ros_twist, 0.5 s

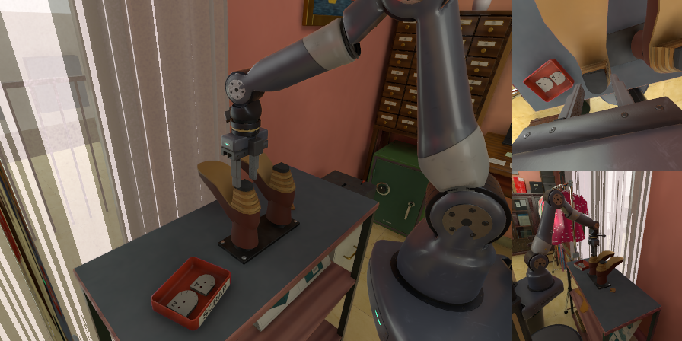R 479 -142 221, 0 0 -100, -55 -83 0, 46. Camera 351 488 570, 14 -88 -45, -98 -17 3

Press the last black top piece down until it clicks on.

twist: {linear: {x: 0.004, y: -0.002, z: -0.021}, angular: {x: 0.00, y: 0.00, z: 0.00}}
gripper: {position: 0.046}
